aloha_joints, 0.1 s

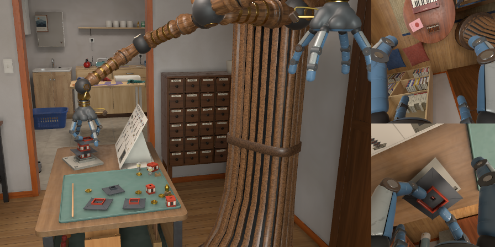R joints 89 73 -117 79 77 -61 5, 479 -712 142, 0 0 -100, 99 -12 0, 44, tips 0 -33 163, 116 0 177, 0 30 163, -127 0 172. L joints -15 88 74 117 -96 -105 -13, 471 563 607, 0 0 -100, 0 -100 0, 195, tips 0 110 179, 110 0 179, 0 -110 179, -110 0 179. Torso joints 601. Base. Camera 1467 984 721, -69 -67 -25, -70 72 1
[-0.263, 1.543, 1.285, 2.050, -1.681, -1.834, -0.227, 1.00, 0.000, 0.110, 0.179, 0.110, 0.000, 0.179, 0.000, -0.110, 0.179, -0.110, 0.000, 0.179, 1.550, 1.275, -2.044, 1.378, 1.345, -1.070, 0.080, 0.22, 0.000, -0.033, 0.163, 0.116, 0.000, 0.177, 0.000, 0.030, 0.163, -0.127, 0.000, 0.172, 0.601, 0.000, 0.000, 0.000]

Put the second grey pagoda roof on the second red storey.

[-0.263, 1.543, 1.286, 2.050, -1.680, -1.834, -0.227, 1.00, 0.000, 0.110, 0.179, 0.110, 0.000, 0.179, 0.000, -0.110, 0.179, -0.110, 0.000, 0.179, 1.536, 1.267, -2.031, 1.303, 1.364, -1.062, 0.063, 0.15, 0.000, -0.028, 0.161, 0.115, 0.000, 0.177, 0.000, 0.022, 0.159, -0.129, 0.000, 0.171, 0.601, 0.000, 0.000, 0.000]
